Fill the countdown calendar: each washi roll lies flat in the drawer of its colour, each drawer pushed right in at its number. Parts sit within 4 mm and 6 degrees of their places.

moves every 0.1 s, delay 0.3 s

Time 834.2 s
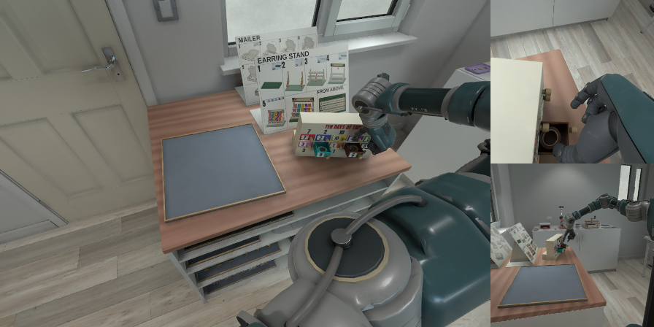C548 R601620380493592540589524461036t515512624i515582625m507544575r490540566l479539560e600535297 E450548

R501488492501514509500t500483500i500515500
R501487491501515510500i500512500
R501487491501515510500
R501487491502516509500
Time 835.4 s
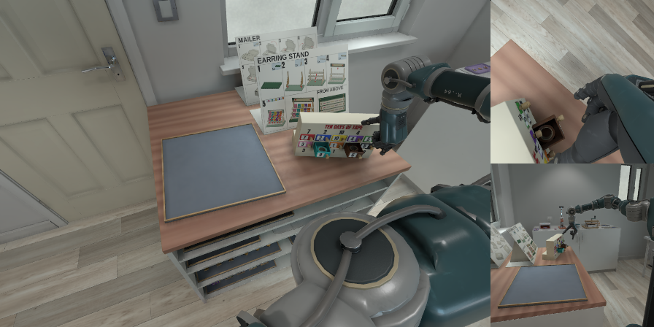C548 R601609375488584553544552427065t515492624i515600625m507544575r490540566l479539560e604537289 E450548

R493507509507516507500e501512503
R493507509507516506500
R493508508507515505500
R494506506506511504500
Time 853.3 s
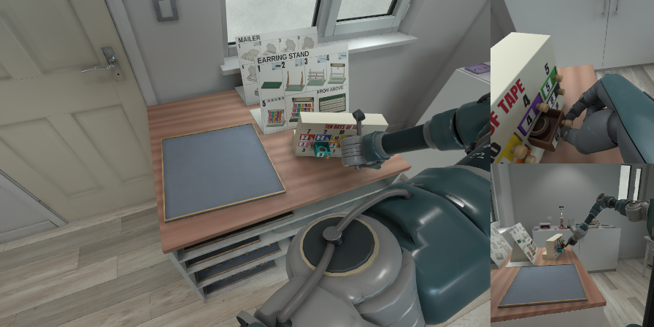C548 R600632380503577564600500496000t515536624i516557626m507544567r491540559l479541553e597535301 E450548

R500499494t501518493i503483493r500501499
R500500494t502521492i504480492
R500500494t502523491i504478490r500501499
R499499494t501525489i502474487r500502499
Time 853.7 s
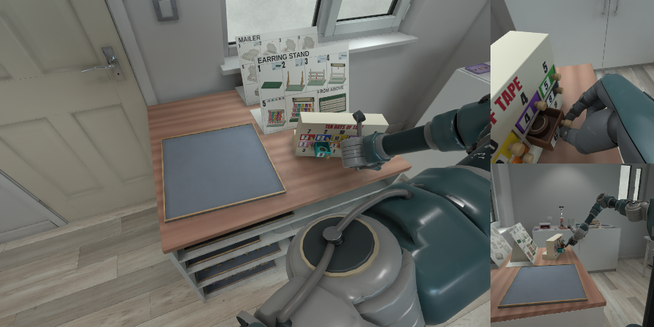C548 R600632378503577564600500496000t515536625i516557625m507544564r490541557l479541551e598534300 E450548

R499499495t501527488i501471485
hold
Ri505472486
hold
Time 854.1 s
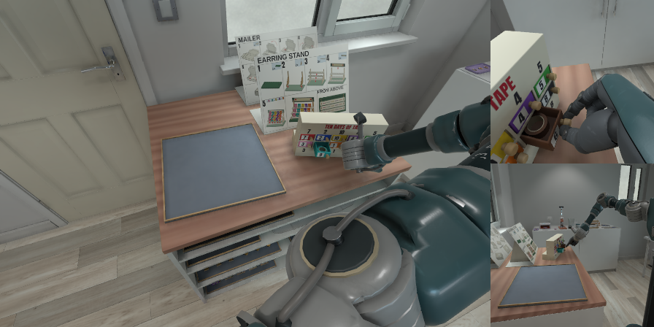C548 R600632377503577564600500496000t516537624i518557626m507545563r490542556l478542551e598534300 E450548

hold
Rt501514495i502486494
Rt501500500i500499500
R499499498t500499500i500501500
Rt500499500i500501500
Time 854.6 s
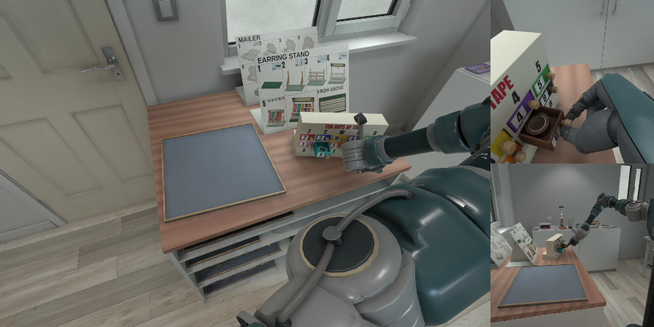C548 R600632376503577564600500496000t515537624i516556625m507545563r490543556l478542551e598534300 E450548

Rt500499500i500502500
Rt500498500i500502500
Rt500492499i499508499m500500502r500499504l500498502
Rt500493500m500499507l501498503
Rt500496500i499505500m500500505r500497504l500498506
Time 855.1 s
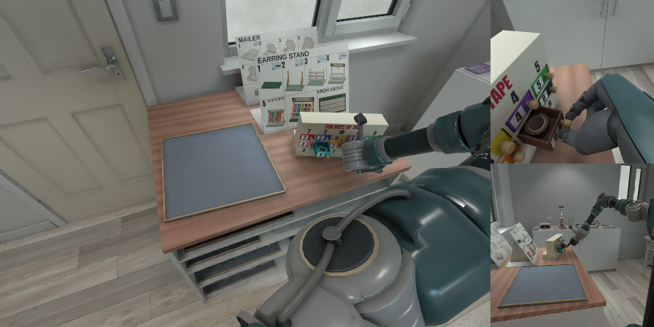C548 R600632376503577564600500496003t515534625i516559626m507545563r490543556l478542551e598534300 E450548

Rm499500503r500499505
Rm499500502r500499505
Rr500500504l501500502
R499497499m500500502
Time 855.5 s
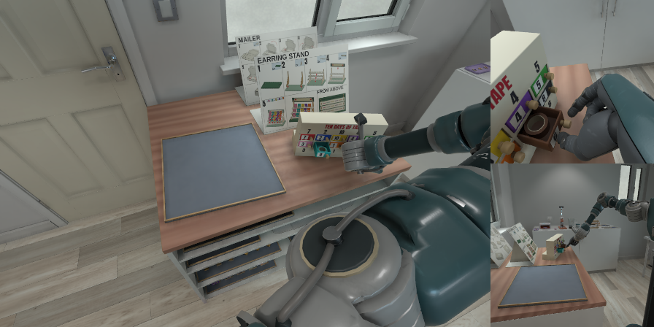C548 R600632376503577564600500496013t515527625i515567625m507544568r490541561l478539556e598534300 E450548

R499493498m500500502l500500502
R499488497m500500502l500500501
R499484496499501501500m500500502
R501484498497503503500t500495500i500505500m500500502
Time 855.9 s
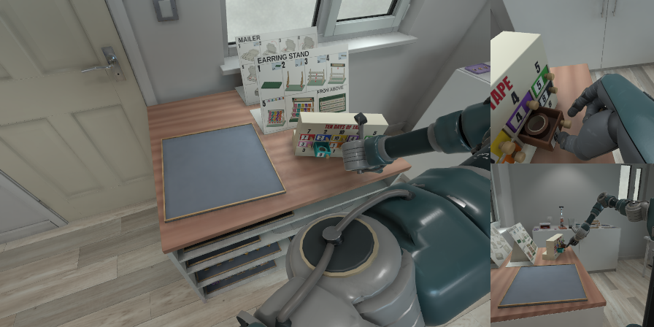C548 R600632376503577564600500496013t515527625i515567626m506544570r490540565l479539559e598534300 E450548

R503489503494506506500t500489500i500510500m500500502
R504493507491508508500t500485500i500514500m500500502
R504496510489509509500t500489500e498503506
R503497511489510510500
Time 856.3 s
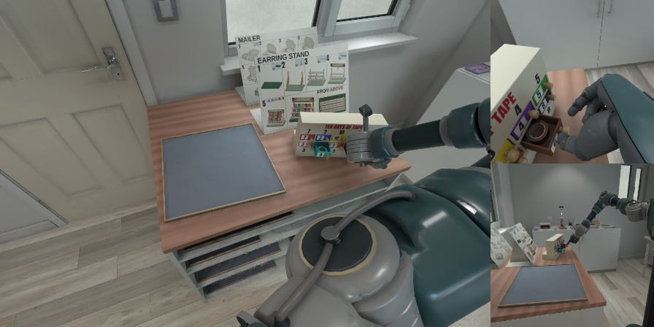C548 R600626375502579561600503493017t515525625i515570626m506543573r490540565l479539559e599530296 E450548

R503497510489510510500
R503497508491508508500
R501498505494505506500
R500498502497503504500
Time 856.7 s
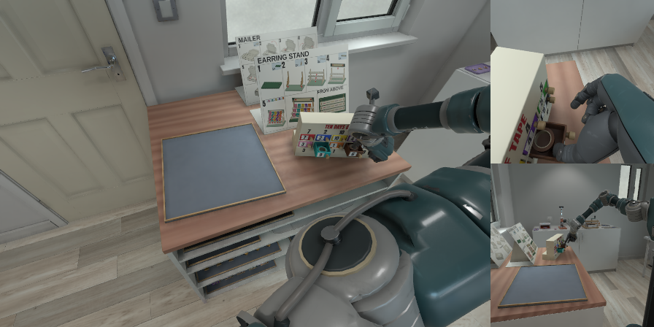C548 R602625379499587549597514478036t515512625i515582626m506543574r490540565l479539559e598530297 E450548

hold
hold
hold
R501506503
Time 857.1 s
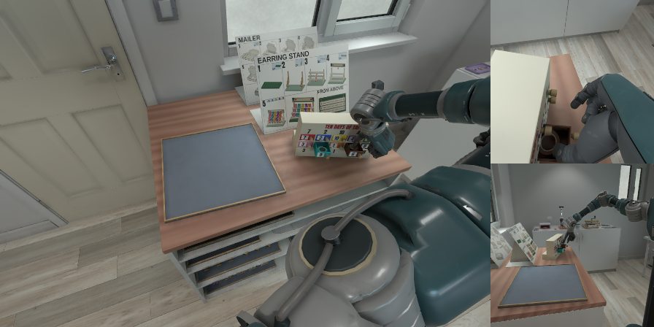C548 R603624381495591541593519470036t515512625i515582626m506543574r490540565l479539559e597531299 E450548

R502511506
R503514507
R504512505
R503511503
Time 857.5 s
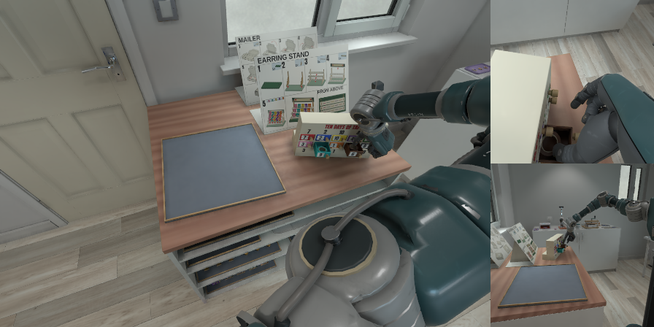C548 R603626382495591542593519470036t515512625i515582626m506543574r490540565l479539559e597532300 E450548

R503510501
R501507499
R500503496
R499499495
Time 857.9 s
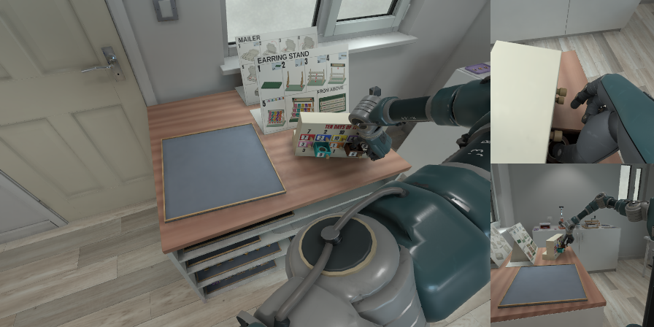C548 R605631384495591542593519470036t515512625i515582626m506543574r490540565l479539559e596535304 E450548

R499497496
R497493497
R495487496
R492480495499502501500
